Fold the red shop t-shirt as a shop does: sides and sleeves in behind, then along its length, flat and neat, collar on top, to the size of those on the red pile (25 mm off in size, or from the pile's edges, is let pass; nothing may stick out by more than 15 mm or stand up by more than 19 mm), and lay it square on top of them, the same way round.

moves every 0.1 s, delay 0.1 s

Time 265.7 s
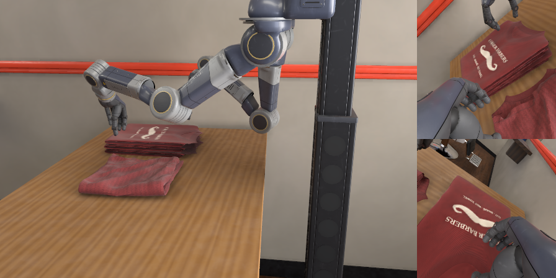C516 R473594662500600500406500533052t515513625i521580625m504580625r487580622l473583609e553590630 L423593605500600500488500401052t515487624i521420626m504419626r487420622l472417609e476558534

R488499490500496500500 L495500483500496500500 B499502482
R487499489500496500500 L495500483500496500500 B499502481
R487499488500496501500 L495499482500496500500 B499503480
R487500488500496501500e495498509 L495499481500496500500e499503487 B499503479
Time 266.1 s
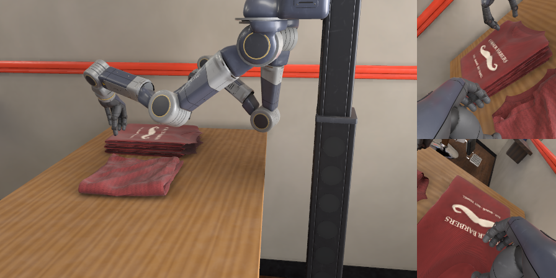C516 R472594662500600500405500533052t515513625i521580625m504580625r487580622l473583609e555589632 L423593605500600500488500401052t515487624i521420626m504419626r487420622l472417609e475560534

R486499488500496500500 L495499480500496501500 B499503478
R486499488500496500500 L495499480500496500500 B499503478
R485500487500496500500 L495500480500495500500 B498503477
R485500487500495500500 L494500479500495500500 B498503477
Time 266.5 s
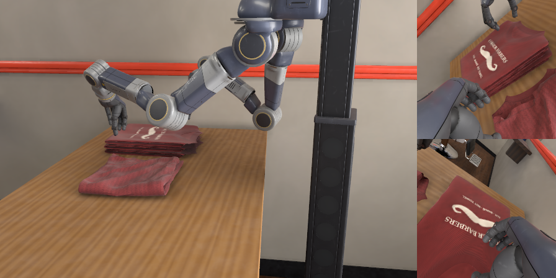C516 R473594662500600500406500533052t515513625i521580625m504580625r487580622l473583609e557588636 L423593605500600500488500401052t515487624i521420626m504419626r487420622l472417609e473563532

R485499487500495501500 L494499479500496500500 B499503476
R485499487500495501500 L494499479500496500500 B499503476
R484499487500495500500 L493500479499495500500 B498503476
R484499487500496500500 L494499479499495500500 B498503476
